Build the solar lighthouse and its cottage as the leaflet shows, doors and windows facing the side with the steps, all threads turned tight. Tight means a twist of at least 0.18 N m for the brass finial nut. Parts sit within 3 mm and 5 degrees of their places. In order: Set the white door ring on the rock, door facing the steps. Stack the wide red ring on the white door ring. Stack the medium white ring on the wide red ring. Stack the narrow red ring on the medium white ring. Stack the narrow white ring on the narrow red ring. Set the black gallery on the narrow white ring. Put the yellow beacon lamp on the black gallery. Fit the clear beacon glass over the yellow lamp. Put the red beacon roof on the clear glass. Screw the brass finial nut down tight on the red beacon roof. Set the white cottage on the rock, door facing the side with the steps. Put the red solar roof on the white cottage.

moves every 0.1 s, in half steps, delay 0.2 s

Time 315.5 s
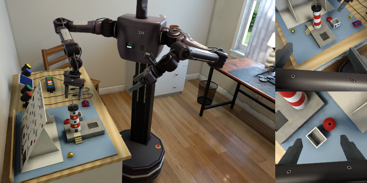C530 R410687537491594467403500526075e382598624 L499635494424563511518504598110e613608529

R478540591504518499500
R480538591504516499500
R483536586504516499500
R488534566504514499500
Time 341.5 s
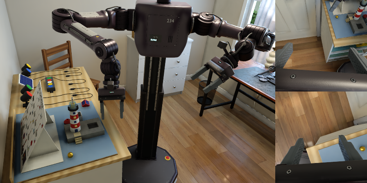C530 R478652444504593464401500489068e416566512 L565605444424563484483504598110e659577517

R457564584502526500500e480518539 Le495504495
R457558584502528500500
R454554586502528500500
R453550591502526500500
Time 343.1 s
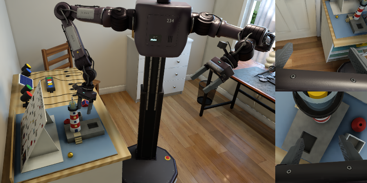C530 R427693514482595476420500560068e406563564 L565605444424564484482504598110e659578516

R419542541502520500500e497508476
R435540531502518500500e496516474
R456534522500516500500e496520474
R478520511
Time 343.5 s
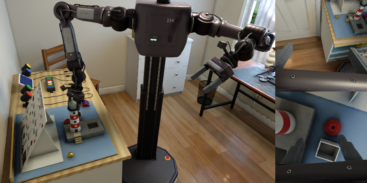C530 R408703524479596480430500572068e406565559 L565605444425564484482504598110e659578516

R493506506500502500500
hold
hold
hold
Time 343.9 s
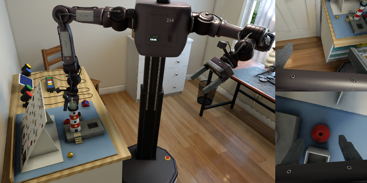C530 R404707526479596481434501575068e405566557 L565605444425564484482504598110e659577516

hold
R502498502
R504498501
hold
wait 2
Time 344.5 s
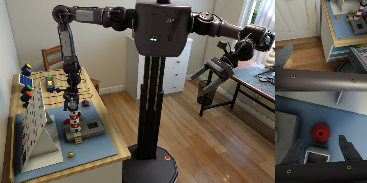C530 R404706526479596481434500575068e405566557 L565605444425564484482504598110e659577516

R500518500
R497538497
R494550493
R494550493
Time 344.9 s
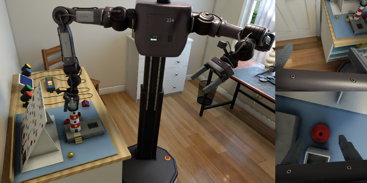C530 R404711526479596481434500575068e405570554 L565605445424564484482504598110e659578516

R495542495
R495530497
R496514501
R500502502
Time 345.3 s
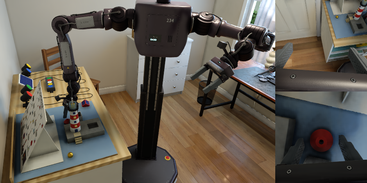C530 R402720524479596481434500575068e406578546 L565605444425564484482504598110e659577516

hold
hold
R502498500500500500460
R500498500500500500460
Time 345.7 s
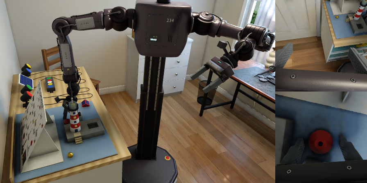C530 R402721524479596481434500575068e406579545 L565605444424564484482504598110e659577516

R500498502500500500460
hold
hold
R500500502500500500460
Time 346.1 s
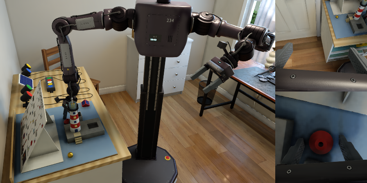C530 R402721524479596481434500575054e406579545 L565605444425564484482504598110e659577516

R500500502500500500490
R502500502500500502490
R502500502500500500490
hold
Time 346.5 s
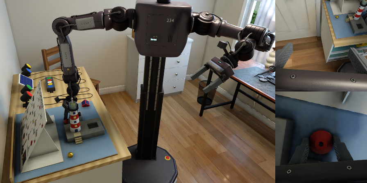C530 R402721524478596481434500575047e406579545 L565605444424564484482504598110e659577516

R500500502500500500500
hold
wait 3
R500474502
R500448502
